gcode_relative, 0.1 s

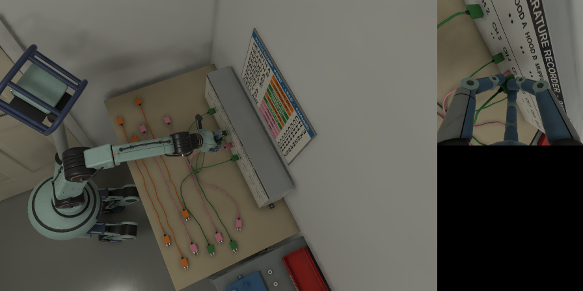R 619 182 160, 59 36 -72, 76 -55 34, 12, tips 0 -19 145, 2 1 138, -16 13 145. Base. Camera 496 -347 1478, 9 35 -93, 100 -4 8

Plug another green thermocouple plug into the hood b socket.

G91 G1 X1.4 Y13.6 Z1.3 A-0.2 B0.1 C1.2 S0.0
M100 (middle) -1.0 -1.1 0.0
